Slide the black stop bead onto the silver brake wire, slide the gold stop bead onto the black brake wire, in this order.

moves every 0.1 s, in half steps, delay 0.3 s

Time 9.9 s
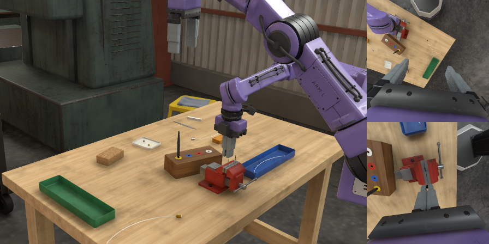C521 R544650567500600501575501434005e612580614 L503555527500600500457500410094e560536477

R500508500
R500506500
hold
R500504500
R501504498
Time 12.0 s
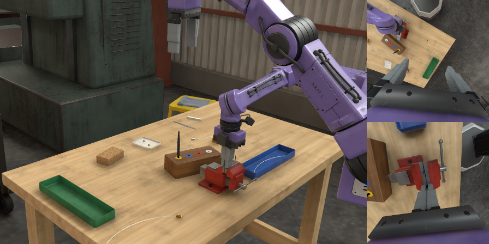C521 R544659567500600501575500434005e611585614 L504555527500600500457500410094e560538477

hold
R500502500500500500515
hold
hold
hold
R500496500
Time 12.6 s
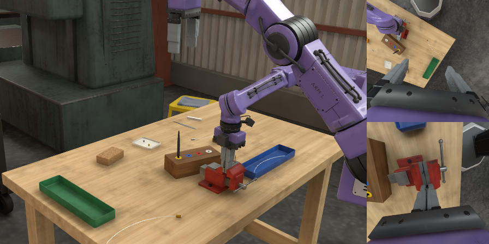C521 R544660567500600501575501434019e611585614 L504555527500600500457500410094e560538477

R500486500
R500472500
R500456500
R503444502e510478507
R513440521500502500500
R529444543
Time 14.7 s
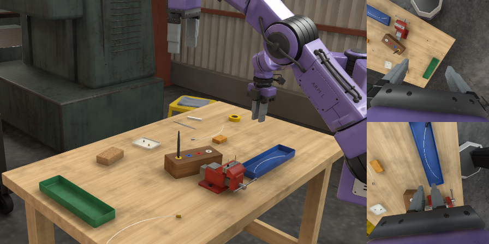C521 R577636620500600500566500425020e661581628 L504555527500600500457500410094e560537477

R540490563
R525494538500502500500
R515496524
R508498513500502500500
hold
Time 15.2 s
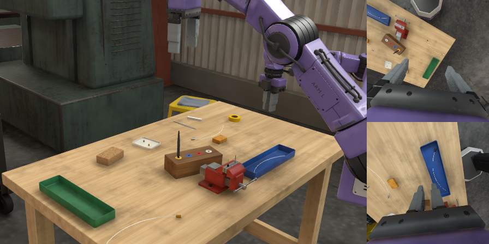C521 R590633640500600500563500422020e672583627 L504555527500600500457500410094e560537477

hold
hold
hold
B503500502
B512500508
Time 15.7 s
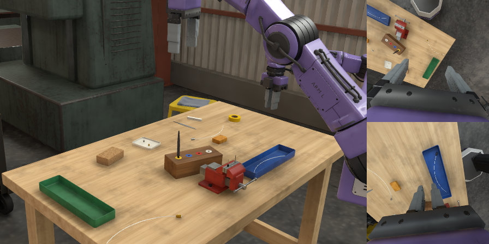C521 R591632643500600500562500421020e674584626 L504555527500600500457500410094e560537477

B525500517
B538501526
R486504503 L484508502 B548501533
R487504501 B557502538
B562502542
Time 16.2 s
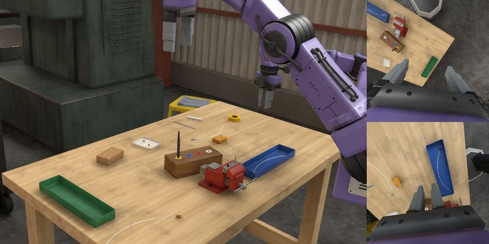C521 R582632644499600500564500423020e666584629 L498554525499600500460500408094e556537477

B565503544
L501500496 B564503543
R499498497 B561502540
L499500497 B554502534
B544501530
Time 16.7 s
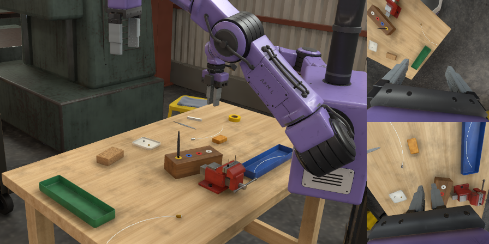C521 R529632645500600500575500434020e619584642 L464555514500600500474500403094e532537475

B533501523
R510496499 B520501513
R512496501 L512494501
hold
hold
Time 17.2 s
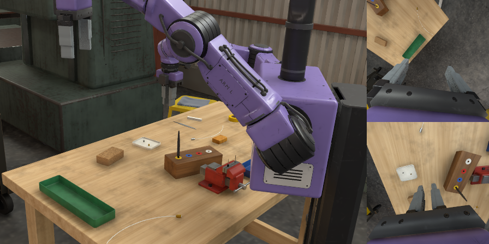C521 R490632640501600500582499443020e576583647 L440556503500600500485500401094e510537471

hold
hold
hold
hold
hold
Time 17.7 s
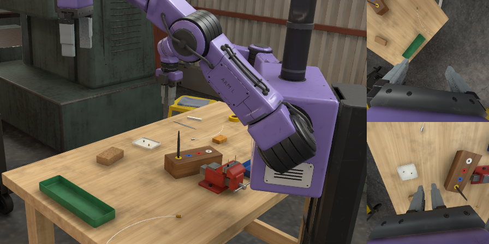C521 R491632640500600500582500443020e574584647 L441555503500600500485500401094e509537471

hold
hold
hold
R489524505
R479548513
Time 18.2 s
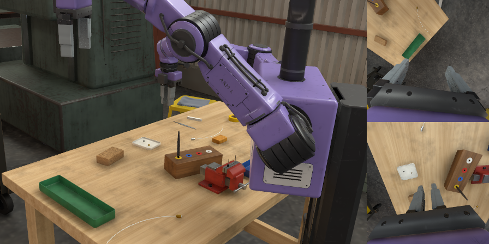C521 R491632640500600500582500443020e574584647 L440555503500600500485500401094e509537471

R469582520
R459604528
R454620532
R449626536502498501500
R447626537
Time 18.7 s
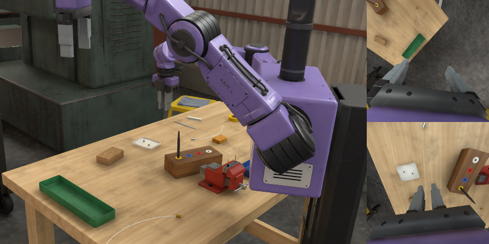C521 R487640641500600499582499443020e572584647 L440555503500600500485500401094e509537471

R448624535
R452612533e430528479
R458596530
R467572524
R477550516
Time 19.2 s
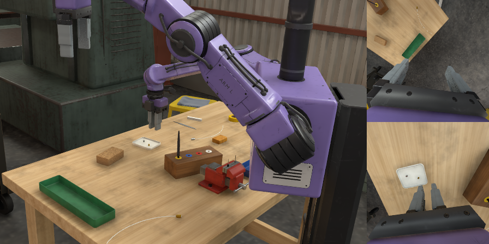C521 R478664648501600499582499443020e559585645 L440555503500600500485500401094e509537471

R484532509
R491520506
R493514503
R497512501
R499510502
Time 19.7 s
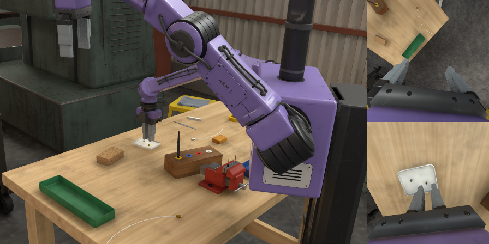C521 R472676652500600500582499443020e550590642 L440555503500600500485500401094e509538471

R500508500
R500506500
hold
hold
hold
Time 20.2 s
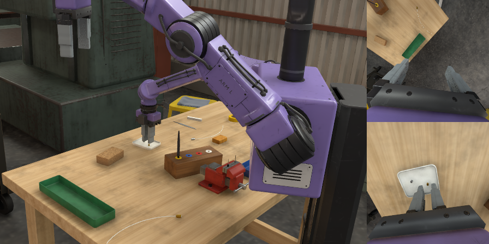C521 R472678652500600500582500443020e548591641 L440555503500600500485500401094e509538471

R499512497500500500497
R498522496500500500495
R499526494
R499522497
hold
hold
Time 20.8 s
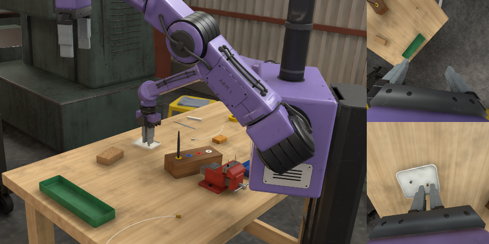C521 R471680652500600500582500443015e547591641 L440555503500600500485500401094e509538471

hold
R500500500502500501485
hold
hold
hold
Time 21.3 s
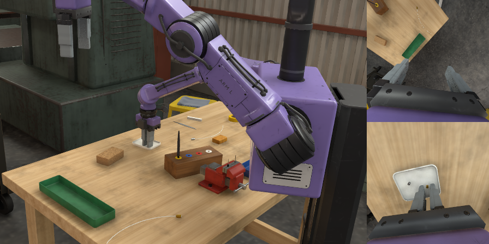C521 R471683652500600500582500443015e547592641 L440555503500600500485500401094e509538471

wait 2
R500490500
R501478498
R502456494
R502434487
R499404480498498499500
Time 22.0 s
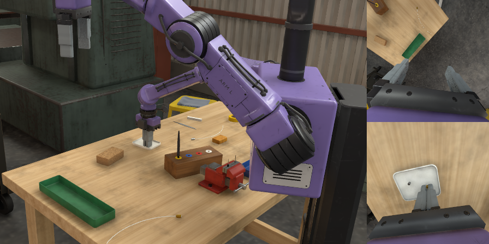C521 R471683652500600501582501443005e547592641 L440555503500600500485500401094e509538471

R501380474e527468513
R500364471e529466510
R502356468e528466509
R501356460501498498500e518464505
R501362448
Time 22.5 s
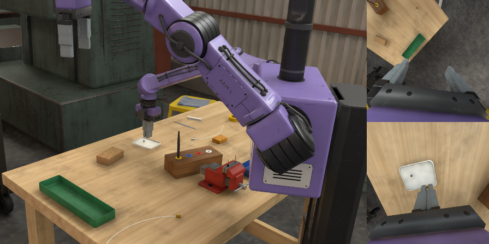C521 R471669649499600500583501444005e551587643 L440555503500600500485500401094e509538471

R501376426501496498500
R500394406499494497500
R501420383498492499500
R502444367498492499500
R505470356498490499500e475480488
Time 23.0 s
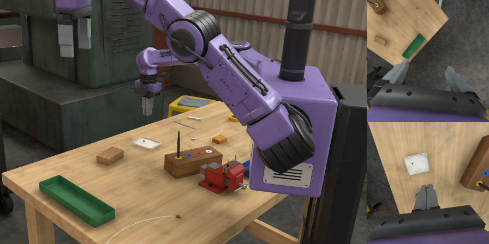C521 R471642641500600501583501445005e555580644 L440555503500600500485500401094e509537471

R504486351498490499500e465484484
R502496350498490499500e454486479
R503502348500492500500
R503502348500492500500
R505504349500492500500
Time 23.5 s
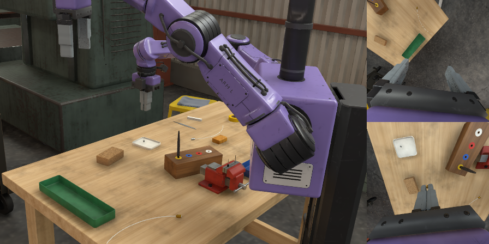C521 R472631616500600501586501449005e552575642 L440555503500600500485500401094e509537471

R505502349498492499500e432478454
R504502351498492499500e429480448
R503502362498492499500e431482444
R502504379499492502500e441486448
R503502406
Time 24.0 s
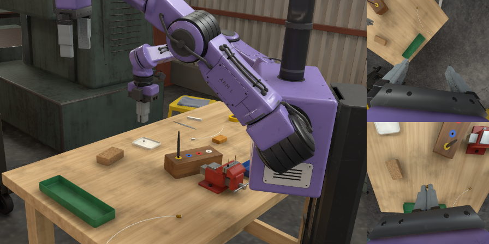C521 R472632587500600501589501454005e540570635 L440555503500600500485500401094e509537471

R502502432497496501500
R502500458
R501500474498498499500
hold
hold
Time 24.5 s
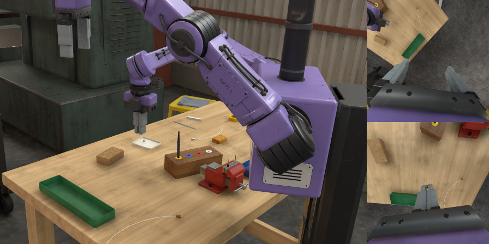C521 R473632565500600501591501458005e529567626 L440555502500600500485500401094e509537471

hold
hold
hold
B497500498
B488500491
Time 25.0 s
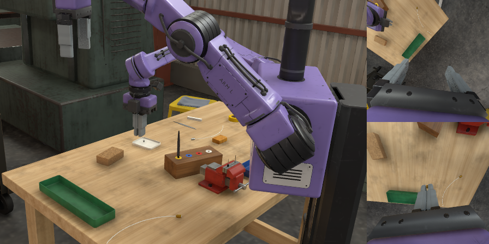C521 R473632561500600500591500459005e527567624 L440555503500600500485500401094e509537471

B475500484
B462500480
R513494502 B451500476
L514492497 B443501468
B437501462
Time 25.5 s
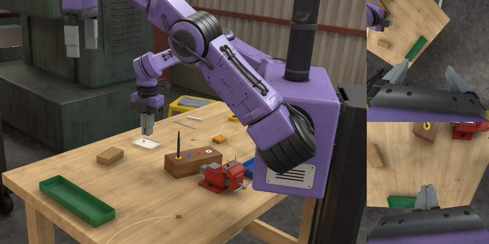C521 R481633566501600500589499454005e537567625 L445556509501600500480500402094e512537474

B435501461
B437501461
L500500500 B442500461
B449500466
B458500471
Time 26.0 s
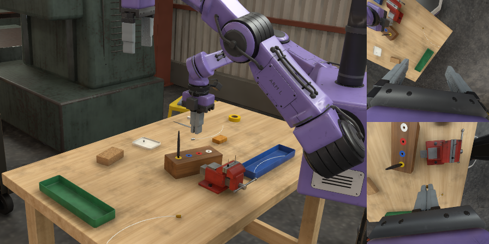C521 R522632573500600500582500442005e583567624 L479555522500600500466500406094e537537477

B470499478
B484499488
R493504500 L488506499
hold
hold
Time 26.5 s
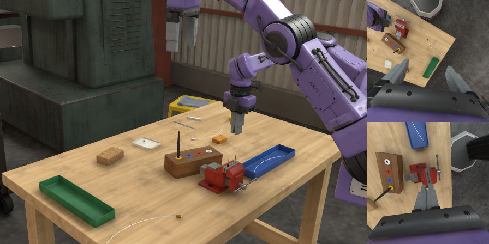C521 R551632574500600500575500434005e620567618 L504555527499600500457500410094e558537478

hold
L508494498
hold
hold
hold
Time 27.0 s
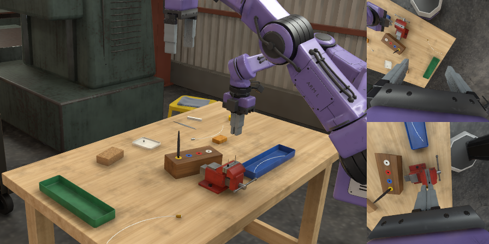C521 R551632574501600500575500434005e622567618 L502556528500600500456500410094e559537477

hold
hold
hold
R501522498 B500500500
R500548500
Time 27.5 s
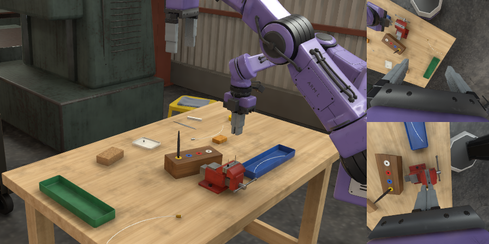C521 R551632574501600500575500434005e622567618 L502556528500600500456500410094e559537478

R500570500
R498572499
R500562500e492532504
R500546500
R500530500
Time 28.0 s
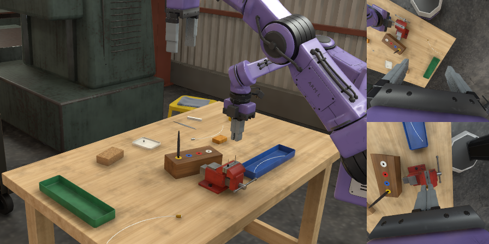C521 R551639574501600500575500433005e621569618 L502555528500600500456500410094e559537478

R500520500
R500514500
R500512500
R500510500
R501508498
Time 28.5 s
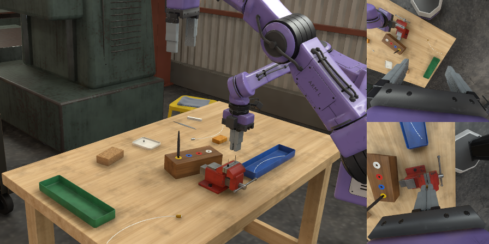C521 R551647574500600500575500433005e620573618 L503555528500600500456500410094e559537477

R501506498
hold
R500502500
hold
hold
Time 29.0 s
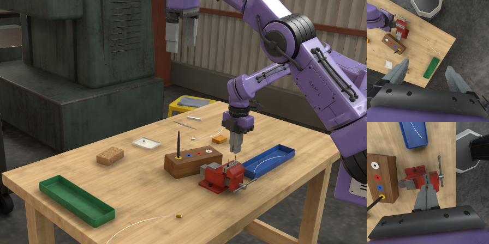C521 R551649574500600500575500434005e620574618 L503555528500600500456500410094e559537477

R500504500
R500508500
R500512500
R500512500
R500510500
R499508502
R500506500
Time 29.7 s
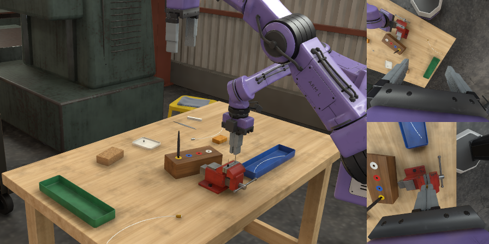C521 R551650574500600500575500434005e619575618 L503555528500600500456500410094e559537477

R500506500
hold
R498504499
R498504499
R500506500
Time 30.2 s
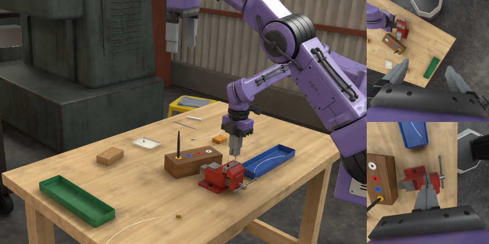C521 R551652574500600500575500434005e619575618 L503555528500600500456500410094e559537477

hold
hold
hold
hold
R500512500
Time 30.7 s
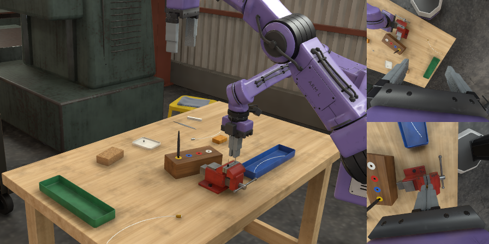C521 R551653574500600500575500434005e619576618 L503555528500600500456500410094e559537477

R500524500
R500534500e497520501
R500534500e497522501 Le499504502
R500526500
R500518500
R500510500
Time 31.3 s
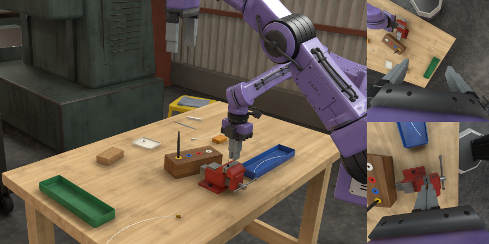C521 R551656574501600500575500434005e618577618 L503555528500600500456500410094e559537477

hold
hold
hold
R500502500500500500515
hold
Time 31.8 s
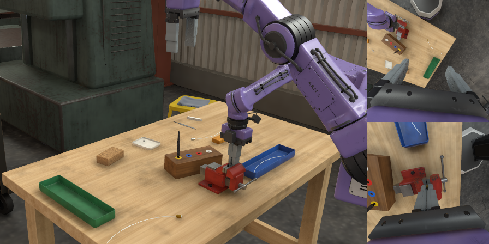C521 R551660574500600500575500433005e618580618 L503555528500600500456500410094e559537478

hold
hold
R500496500
R500486500
R500472500
R501456498
